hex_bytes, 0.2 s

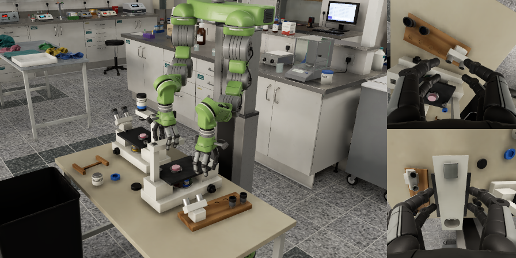R -109 684 1455, 0 100 1, -63 -1 78, 66, tips 19 -41 146, 18 41 146, -18 41 147, -18 -41 146. L 62 732 1314, 0 100 0, -51 0 -86, 45, tips 18 31 147, 18 -30 147, -18 -31 147, -18 31 147. Base. Camera 976, 1 39 92, 100 -2 0

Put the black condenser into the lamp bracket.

7FE80B6CC80080080082080082D7FF8007D28008007CF80580082F800800800800800800800A3B800800800800800800800800800800800800800800800
